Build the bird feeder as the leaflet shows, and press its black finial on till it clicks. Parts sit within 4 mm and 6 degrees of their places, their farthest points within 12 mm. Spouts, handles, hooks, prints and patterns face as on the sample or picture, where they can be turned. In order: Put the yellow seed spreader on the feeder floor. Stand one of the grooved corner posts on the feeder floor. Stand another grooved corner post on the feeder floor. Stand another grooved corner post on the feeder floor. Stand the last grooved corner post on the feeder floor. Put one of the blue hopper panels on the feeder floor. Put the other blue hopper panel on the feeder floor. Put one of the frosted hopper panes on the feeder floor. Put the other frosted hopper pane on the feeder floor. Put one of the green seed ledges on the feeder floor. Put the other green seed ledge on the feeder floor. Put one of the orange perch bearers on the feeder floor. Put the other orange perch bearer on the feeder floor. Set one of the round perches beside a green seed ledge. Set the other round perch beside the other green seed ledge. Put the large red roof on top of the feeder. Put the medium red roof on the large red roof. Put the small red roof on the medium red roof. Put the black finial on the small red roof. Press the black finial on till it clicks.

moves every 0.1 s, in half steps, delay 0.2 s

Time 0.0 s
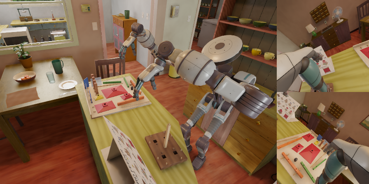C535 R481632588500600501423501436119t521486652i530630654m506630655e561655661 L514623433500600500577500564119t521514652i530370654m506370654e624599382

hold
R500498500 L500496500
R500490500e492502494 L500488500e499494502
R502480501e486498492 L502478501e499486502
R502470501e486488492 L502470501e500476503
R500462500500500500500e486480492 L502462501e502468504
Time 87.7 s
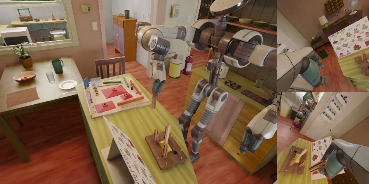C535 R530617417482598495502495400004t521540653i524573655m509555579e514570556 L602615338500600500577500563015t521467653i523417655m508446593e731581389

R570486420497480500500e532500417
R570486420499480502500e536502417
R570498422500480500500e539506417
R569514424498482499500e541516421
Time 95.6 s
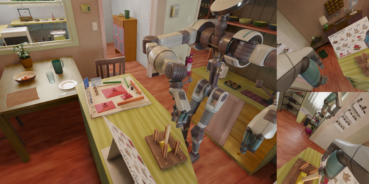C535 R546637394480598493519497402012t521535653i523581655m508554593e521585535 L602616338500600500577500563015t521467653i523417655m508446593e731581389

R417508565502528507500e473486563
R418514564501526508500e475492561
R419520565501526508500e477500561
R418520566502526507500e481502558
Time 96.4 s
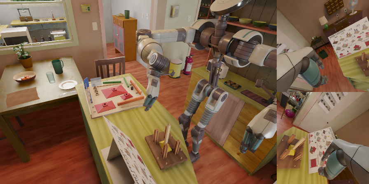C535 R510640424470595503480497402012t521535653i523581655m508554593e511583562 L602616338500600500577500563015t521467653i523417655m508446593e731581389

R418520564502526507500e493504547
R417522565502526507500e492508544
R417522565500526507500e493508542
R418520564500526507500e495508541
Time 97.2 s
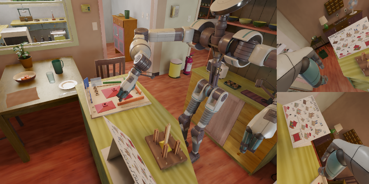C535 R471648456464592518442494419012t521535653i523581655m508554593e509586581 L602616338500600500577500563015t521467653i523417655m508446593e731581389

R418518564501526508500e498510526
R417518565501526508500e501508523
R417520565501526508500e501510518
R417520565501526508500e501510516
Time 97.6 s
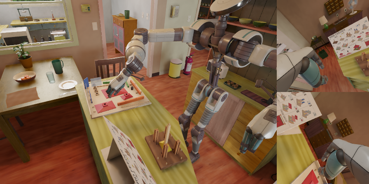C535 R453653470464589526427490432012t521535653i523581655m508554593e508589587 L602616338500600500577500563015t521467653i523417655m508446593e731581389

R418522564501526508500e502512511
R415520564501526508500e501512508
R415518564501526508500e501512506
R417522565501526508500e500514500
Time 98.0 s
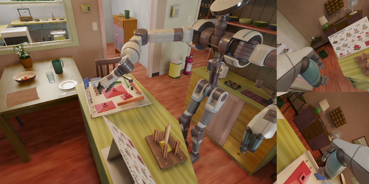C535 R435657485465587534416486447012t521535653i523581655m508554593e508591589 L602616338500600500577500563015t521467653i523417655m508446593e731581389

R418520564501526508500e501514496
R418518564501526508500e503514490
R424526558500522507500e504518485
R433532550500520507500e504520481
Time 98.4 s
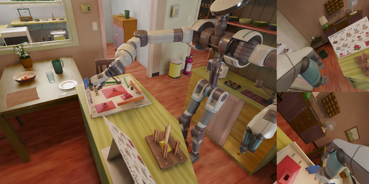C535 R419660498467585540409483463012t521535653i523581655m508554593e509594588 L602616338500600500577500563015t521467653i523417655m508446593e731581389

R460536530501512506500
R486538509
R497522500
hold
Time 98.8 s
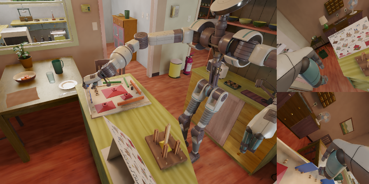C535 R408668508469584544406479474012t521535653i523581655m508554593e509598585 L602616338500600500577500563015t521467653i523417655m508446593e731581389

R503502500500500500500
hold
R500504500i500498500
R498516499t500503501i500495500
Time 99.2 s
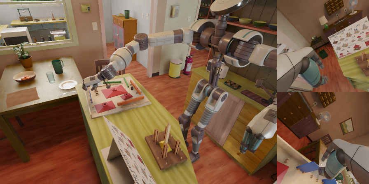C535 R408669508469584544406479474012t521535653i523581655m508554593e509599585 L602616338500600500577500563015t521467653i523417655m508446593e731581389

R500530500i500495500
R503536500t500504500i500496500
R500530500t500502499
R500518500t500506498i501494498m500500499
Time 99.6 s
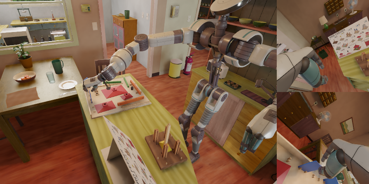C535 R408674508469584544406479474007t522538654i524576655m508554593e510602584 L602616338500600500577500563015t521467653i523417655m508446593e731581389

Rt500502500i500499500m500500501
Rt500502500i501497499m500500499
Rt500505499i501494499m500500497
Rt500499501i500500501m500500501
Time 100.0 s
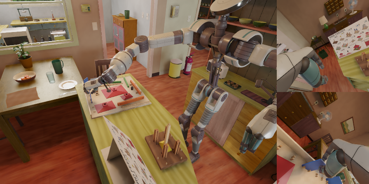C535 R408677508469584544406479474002t522542653i524573655m508554593e510603583 L602616338500600500577500563015t521467653i523417655m508446593e731581389

Rt500502501i500499501m500500502
Rt500501501i500499501m500500502
Rt500505500i501495500
Rt500505500i501495500
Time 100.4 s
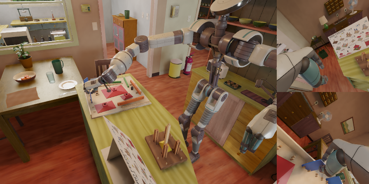C535 R408677508469584544406479474000t522543653i524571655m508554593e510603583 L602616338500600500577500563015t521467653i523417655m508446593e731581389

Rt499505500i500496500
Rt500502499i500497499
Rt501506497i501493497m500500498
Rt501511496i502488495m500499496
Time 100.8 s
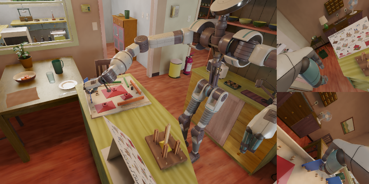C535 R408677508469584544406479474000t521547654i525568656m508554593e510603583 L602616338500600500577500563015t521467653i523417655m508446593e731581389

Rt501513496i502488496
R500496500i502489496m500500496
R500484500m500500496e497486500
R501466498i502488495m500500496e495476504
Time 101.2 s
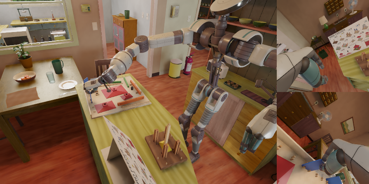C535 R408676508469584544406479474000t521548653i525566655m508554589e510603584 L602616338500600500577500563015t521467653i523417655m508446593e731581389

R501446496m500500496
R508436489500498500500
R526438465500490500500t502511496m500500496
R544452438501482498500e497472498
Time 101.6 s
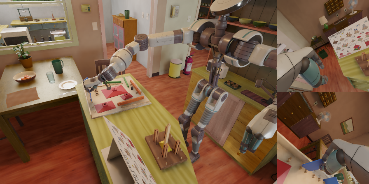C535 R409666506468584544406479473000t521548653i525566655m508554584e509598585 L602616338500600500577500563015t521467653i523417655m508446593e731581389

R557466420501478498500m500500497e498478486
R560472415500478500500m500501498e499484482
R559474414500478500500e500486480
R560476415500476500500i502489496m500502498e501488476
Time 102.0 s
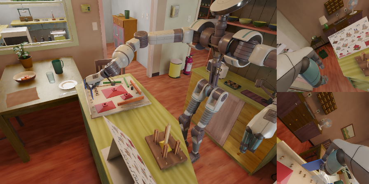C535 R418658493463584540410479461000t521548653i525566654m508554580e509593583 L602616338500600500577500563015t521467653i523417655m508446593e731581389

R560478415500476500500e502488474
R559474417498476499500e501488471
R560478415500476497500e502490467
R559474414500476500500e503488465
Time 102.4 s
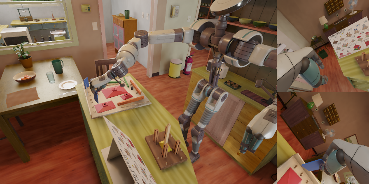C535 R432652471456584532420479444000t522548653i525566655m508556578e509590578 L602616338500600500577500563015t521467653i523417655m508446593e731581389

R559474414500476500500e505488464
R562478417498476499500e505490464
R564476421498476499500e505490466
R567472423500476500500e505488466
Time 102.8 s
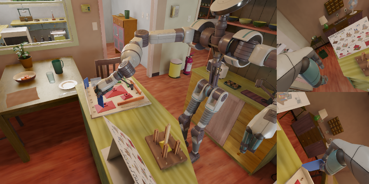C535 R443648455452584525430480432000t522548653i525566655m508556578e510588570 L602616338500600500577500563015t521467653i523417655m508446593e731581389

R570474425500476500500e507488468
R572476426498476499500e507488468
R574474430498476499500e507486470
R579476434498474499500e507488470
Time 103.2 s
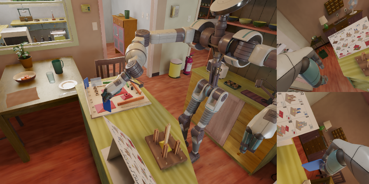C535 R458642437448584516443480420000t522548653i525566655m508556578e511585562 L602616338500600500577500563015t521467653i523417655m508446593e731581389

R582474436500474500500e507488473
R583472442500476500500e509486472
R588476446500476497500e507488473
R588476448500476497500e509486474
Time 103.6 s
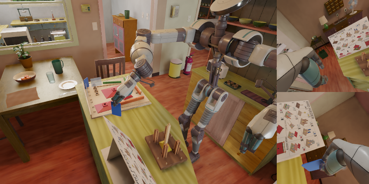C535 R477636420446584504461480410000t522548653i525566655m508556578e513582556 L602616338500600500577500563015t521467653i523417655m508446593e731581389

R590476452500476500500e508488476
R592472454500476500500e509486474
R592478456500476500500e509486474
R593474455498476499500e511484471
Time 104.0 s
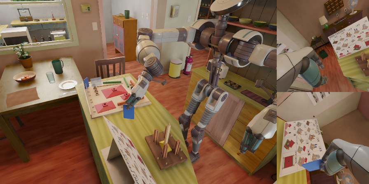C535 R497631409446584495478480405000t522548653i525566655m508556578e515579550 L602616338500600500577500563015t521467653i523417655m508446593e731581389

R592476456500476497500e513486470
R592476456500476500500e514486468
R592476456500476500500e516486465
R592478456498476499500e517488463
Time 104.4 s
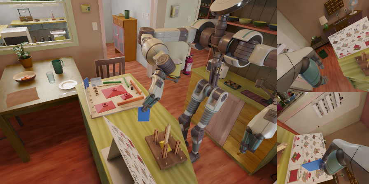C535 R514626400448584486493480402000t522548653i525566655m508556578e518576543 L602616338500600500577500563015t521467653i523417655m508446593e731581389

R595488456500476497500e519494462
R594506458501476498500e521504458
R580534462500478500500e519522462
R564562468498482499500e515538469
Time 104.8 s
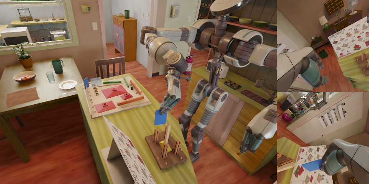C535 R538623389452585477513480403000t522548653i525566655m508556578e522574534 L602616338500600500577500563015t521467653i523417655m508446593e731581389

R543584479498488499500
R520582490
R507568498500498500500
R503546500
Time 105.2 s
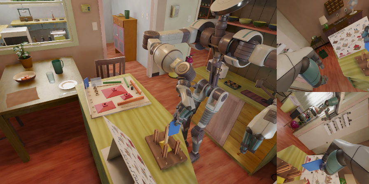C535 R548639383454585472521480404000t522548653i525566655m508556578e525585529 L602616337500600500577500563015t521467653i523417655m508446593e731581389

R502522501
R502508501
hold
hold
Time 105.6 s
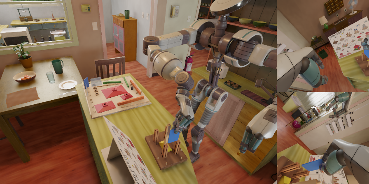C535 R548645383454585472522480404000t522548653i525566655m508556578e525589528 L602616338500600500577500563015t521467653i523417655m508446593e731581389

Rm499497499
hold
hold
Rm500498501
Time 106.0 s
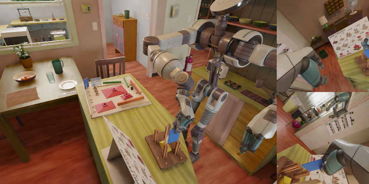C535 R548645383455585472522480404000t522548653i525566655m508554578e525589528 L602616338500600500577500563015t521467653i523417655m508446593e731581389

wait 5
R500502500
R500508497499504502500e504498495
R500512497e505502494
R501510498500502503500e502506497
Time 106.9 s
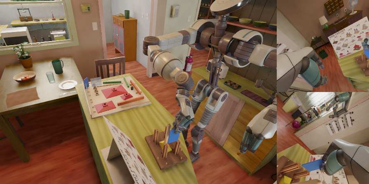C535 R548646383454584472520480404000t522548653i525566655m508552579e525589528 L602616338500600500577500563015t521467653i523417655m508446593e731581389

R500512500
R500512500500500500500
R500510500
R500510500
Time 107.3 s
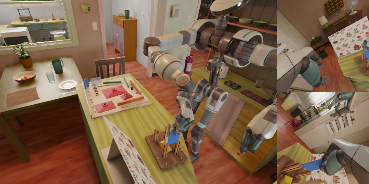C535 R548649383453584473520480404000t522548653i525566655m508552579e526591527 L602616337500600500577500563015t521467653i523417655m508446593e731581389

R500510500
R500506500
hold
hold
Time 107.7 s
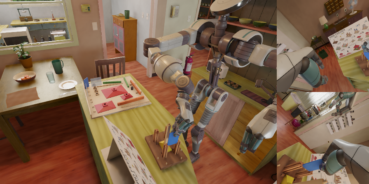C535 R548651383453584473520480404000t522548653i525566655m508552579e526592528 L602616338500600500577500563015t521467653i523417655m508446593e731581389

R500516500
R500534500
R500552500
R500560500e504534501
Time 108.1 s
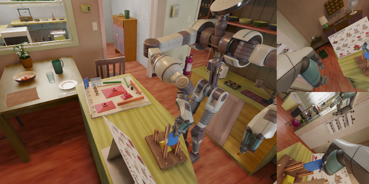C535 R548654383453584473520480404000t522548653i525566655m508552579e526595527 L602616338500600500577500563015t521467653i523417655m508446593e731581389

R500564500e507536500
R500560500500498500500e507538500
R500548500e506532502
R500538503e504524501
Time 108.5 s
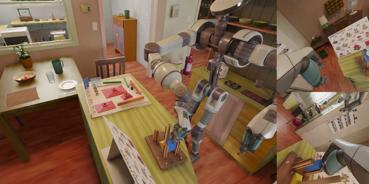C535 R548667383453584473521480404000t522548653i525566655m508552579e528603527 L602616337500600500577500563015t521467653i523417655m508446593e731581389

R502522501
R500516500
R500508500
hold
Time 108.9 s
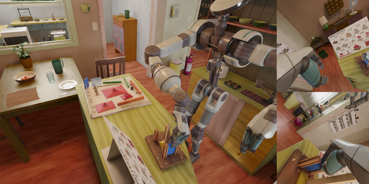C535 R548674383453584473521480404000t522548652i525566655m508552579e529607527 L602616338500600500577500563015t521467653i523417655m508446593e731581389

hold
Rt501508497i501492497m500499501
Rt500503499i500497499
Rt500499500i500501500m500501500
Rm500501499
Rt500499500i500501500
hold
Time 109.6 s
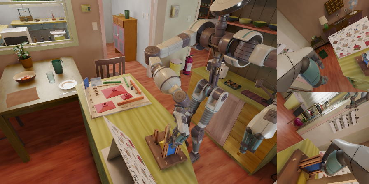C535 R548674383453584473521480404000t521546653i525568655m508552579e529607527 L602616338500600500577500563015t521467653i523417655m508446593e731581389

Rt501497500i500503500
Rt501495500i500504500
Rt501496500
Rt500498500i499503500m500500505
Ri499503500m501501510
hold
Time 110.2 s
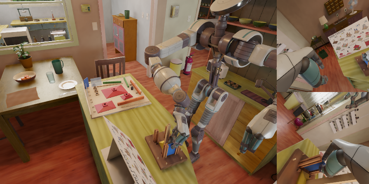C535 R548674383453584473521480404000t522542653i525572655m508552579e529607527 L602616338500600500577500563015t521467653i523417655m508446593e731581389

R500498500
R500484500t500500501m500500503
R500464500m500500503
R500442500
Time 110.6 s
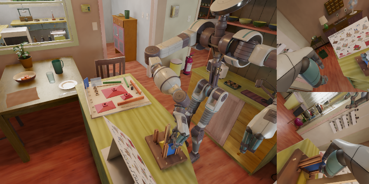C535 R548673383453584473521480404002t522542653i524575655m509553589e528606528 L602616338500600500577500563015t521467653i523417655m508446593e731581389

R502426501m500501502e490446500
R500408500m500501502e488432499
R497396500e490426500
R492396507501502498500e488430509
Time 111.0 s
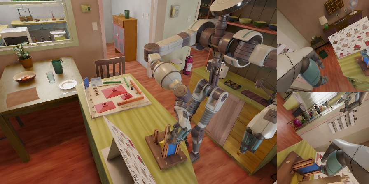C535 R548656383453584472521480404002t522542654i524575655m509554592e526596528 L602616338500600500577500563015t521467653i523417655m508446593e731581389

R481400518500508497500e486438519
R461436543496516495500e475470541
R438476566496524495500e467500561
R424502578495528494500e465520571
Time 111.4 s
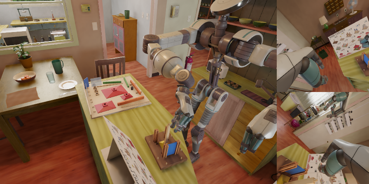C535 R544637388453584474515479403002t522542654i524575655m509554592e523584533 L602616337499600500577500563015t521467653i523417655m508446593e731581389

R422508579494530495500e468520573
R424516578494530495500e472524571
R427514578494528495500e475524571
R427512578495528494500e478520571
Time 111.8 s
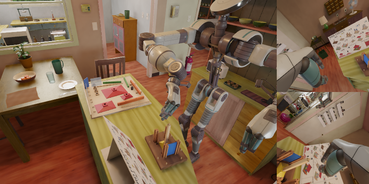C535 R529638403452585480496474403002t522542654i524575655m509554592e515588549 L602616338500600500577500563015t521467653i523417655m508446593e731581389

R424514578495530494500e483520567
R423514577496530495500e485518566
R424514578496530495500e488518566
R426516580495530494500e489518564
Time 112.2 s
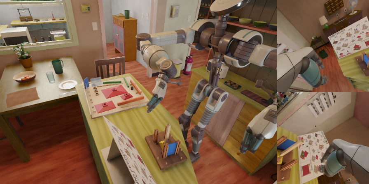C535 R511641423452587486471470409002t522542654i524575655m509554592e511593564 L602615338499600500577500563015t521467653i523417655m508446593e731581389

R424514578494528495500e491514566
R424514578495528496500e493514562
R426512577496530495500e496514559
R424512578495530494500e500512557
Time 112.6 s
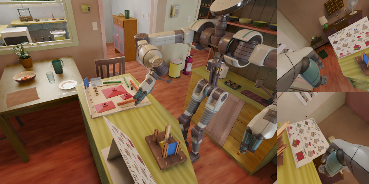C535 R495644441454588492451467419002t522542654i524575655m509554592e509597579 L602616338500600500577500563015t521467653i523417655m508446593e731581389

R424512578495530494500e500510557
R424514578495528494500e501510556
R424516578496528495500e502510551
R424510578495530496500e503506550
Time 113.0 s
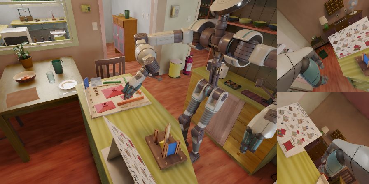C535 R479647458458591498433467433002t522542654i524575655m509554592e509599592 L602616338500600500577500563015t521467653i523417655m508446593e731581389

R427512578494530495500e504506548
R424516578495530494500e505508546
R424514578495528494500e506506542
R424512578494528495500e506504539
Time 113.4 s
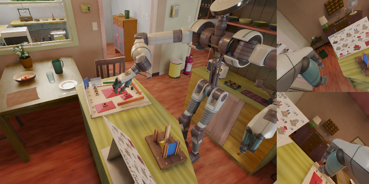C535 R463650476462592503419468451002t522542654i524575655m509554592e510601603 L602616338500600500577500563015t521467653i523417655m508446593e731581389

R423514580495530496500e505504536
R424514578496528495500e505504531
R424512578495528494500e506502529
R424512578494530495500e505502526
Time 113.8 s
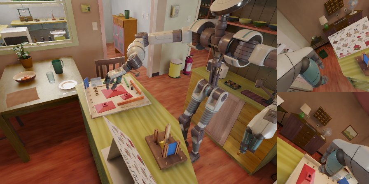C535 R449652492466594506410469469002t522542654i524575655m509554592e512602611 L602616338500600500577500563015t521467653i523417655m508446593e731581389

R423512580494530495500e506502522
R424514578495528494500e504504518
R424510578496528495500e504502515
R425514581496530495500e503502510
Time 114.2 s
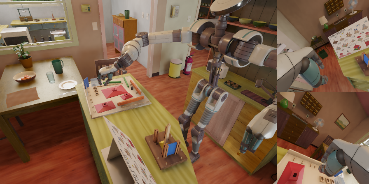C535 R431655511473596508404473493002t522542654i524575655m509554592e513602616 L602616338499600500577500563015t521467653i523417655m508446593e731581389

R423512580494530495500e502502507
R424512578494528495500e502502501
R426516580494528495500e499502494
R424512578495528496500e498500489
